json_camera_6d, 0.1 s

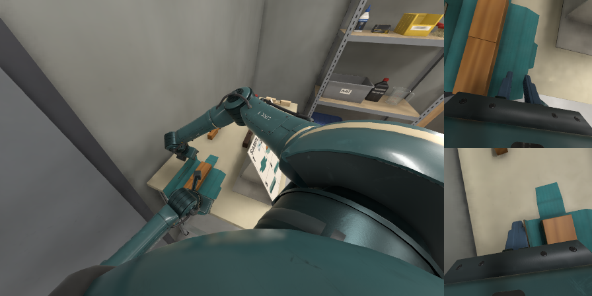R -152 43 756, 17 32 93, 91 31 -27, 0. L -72 209 599, 17 29 94, 92 30 -26, 24. Base. Head -42 44. Camera 605, 0 -72 -69
{"right": {"position": [-0.152, 0.043, 0.756], "rotation": [0.377, -0.894, 0.243, 0.911, 0.310, -0.271], "gripper": 0.000}, "left": {"position": [-0.072, 0.209, 0.599], "rotation": [0.363, -0.906, 0.217, 0.916, 0.305, -0.262], "gripper": 0.024}, "base": [0.000, 0.000, 0.000], "head": [-0.731, 0.769]}

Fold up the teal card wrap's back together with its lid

{"right": {"position": [-0.121, 0.021, 0.781], "rotation": [0.391, -0.856, 0.338, 0.910, 0.304, -0.282], "gripper": 0.000}, "left": {"position": [-0.103, 0.234, 0.569], "rotation": [0.383, -0.867, 0.318, 0.914, 0.306, -0.265], "gripper": 0.059}, "base": [0.000, 0.000, 0.000], "head": [-0.731, 0.769]}
